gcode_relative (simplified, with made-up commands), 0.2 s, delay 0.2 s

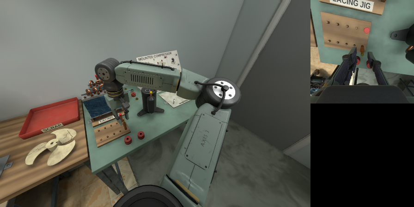R 617 94 100, 0 0 -100, 55 -83 0, 30. Base. Head -9 39. Camera 240 -13 483, 77 -12 -63, -15 -99 0

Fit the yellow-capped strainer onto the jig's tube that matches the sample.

G91 G1 X0.0 Y-0.1 Z-7.8 A0.0 B0.0 C0.0 S12.0
